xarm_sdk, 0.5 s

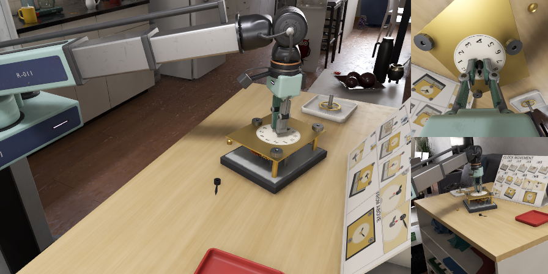R 784 268 106, 0 0 -100, -69 72 0, 15. Base. Camera 996 -444 489, -44 75 -50, 87 50 -1
arm.set_servo_cartesian([784.1, 267.9, 105.8, -179.9, 0.0, -136.1])
arm.set_gripper_position(131)
base.move(0.0, 0.0, 0.0)

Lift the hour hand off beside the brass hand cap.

arm.set_servo_cartesian([743.7, 255.5, 141.2, -179.9, 0.0, -136.1])
arm.set_gripper_position(0)
base.move(0.0, -0.2, 0.0)
